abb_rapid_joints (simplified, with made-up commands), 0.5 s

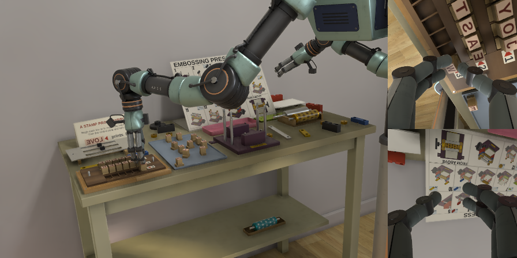R joints -25 2 140 0 -61 -87, 454 -242 205, 82 -1 -58, 2 100 1, 29, tips 0 -24 146, 12 22 147, -12 22 147. L joints 21 30 72 25 -100 123, 487 470 56, -9 3 -100, 66 -74 -9, 12, tips 0 16 145, 12 -9 144, -12 -17 146. Torso joints 837. Base. Camera -429 1104 479, 69 -65 -30, -70 -71 -7
T_ROB_R: MoveAbsJ [-24.8,1.7,140.1,-0.2,-60.6,-87.0], v10, fine, tool0;
T_ROB_R: g_MoveTo 28.7;
T_ROB_R: Set_thumb [0.0,-23.9,145.5];
T_ROB_R: Set_index [11.5,21.9,146.8];
T_ROB_R: Set_middle [-11.5,21.9,146.8];
T_ROB_L: MoveAbsJ [20.7,30.2,72.4,25.4,-100.1,122.7], v10, fine, tool0;
T_ROB_L: g_MoveTo 11.7;
T_ROB_L: Set_thumb [0.0,16.0,145.4];
T_ROB_L: Set_index [11.5,-8.7,144.4];
T_ROB_L: Set_middle [-11.5,-16.8,145.7];
Set_torso [836.8];
Set_base [0.0,0.0,0.0];

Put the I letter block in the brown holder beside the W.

T_ROB_R: MoveAbsJ [-24.7,1.8,140.1,-0.2,-60.6,-86.9], v10, fine, tool0;
T_ROB_R: g_MoveTo 28.8;
T_ROB_R: Set_thumb [0.0,-23.7,145.8];
T_ROB_R: Set_index [11.5,22.2,146.9];
T_ROB_R: Set_middle [-11.5,22.2,146.9];
T_ROB_L: MoveAbsJ [14.2,20.4,91.4,20.0,-107.2,137.2], v300, fine, tool0;
T_ROB_L: g_MoveTo 17.6;
T_ROB_L: Set_thumb [0.0,18.1,145.4];
T_ROB_L: Set_index [11.5,-16.7,146.6];
T_ROB_L: Set_middle [-11.5,-16.8,146.7];
Set_base [0.2,0.0,0.0];
